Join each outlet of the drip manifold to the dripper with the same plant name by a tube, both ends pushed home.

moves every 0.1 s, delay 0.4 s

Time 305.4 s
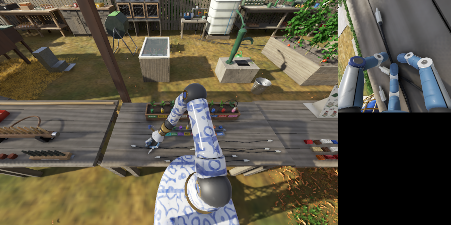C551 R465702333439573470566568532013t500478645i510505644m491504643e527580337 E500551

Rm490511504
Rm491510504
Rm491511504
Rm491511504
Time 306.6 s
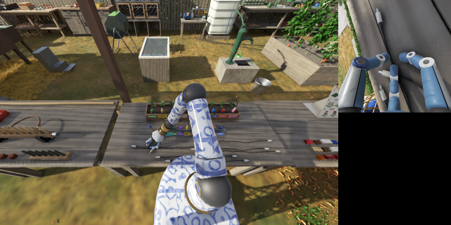C551 R465702333439574470566568532022t500481646i517510646m484508646e527579336 E500551

R500493499
R500486499m493510503
R504482501500499501500m496505502
R509481506499497501500m503495499
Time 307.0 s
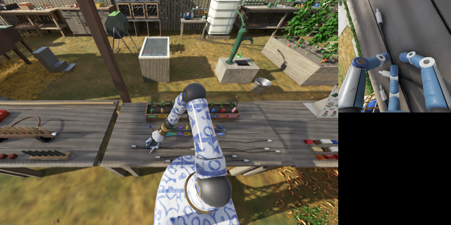C551 R465702333439574470566568532023t500481646i517510647m483509646e527579336 E500551

R515480510499496502500m506491498
R518476512499495502500m506491497
R517478511499495502500m504495498
R513483508499496501500
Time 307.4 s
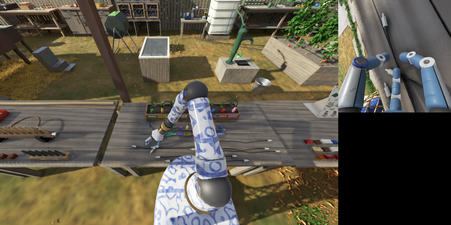C551 R466697333439573470566568532031t500481646i517510647m476520649e528575334 E500551

R507491505
Rm501499500
hold
R500500499
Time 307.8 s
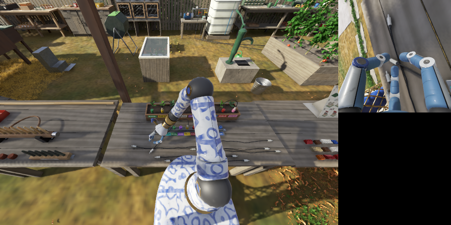C551 R473687338439571465562570536024t500481646i517510647m482511647e530568331 E500551

hold
hold
hold
hold
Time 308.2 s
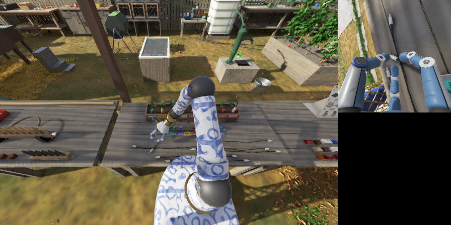C551 R474685339440571464561570536024t500481646i517510647m483510647e530567330 E500551

hold
hold
hold
hold
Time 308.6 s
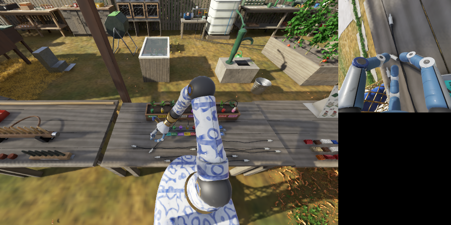C551 R474685339440571464561570536023t500481646i517510647m483510647e530567330 E500551

hold
R498502495500495501500t500503500i497498500m503499500
R496504489500490500500t500504499i495497498m505497498
R495506485500486500500t500513494i483490490m518490490
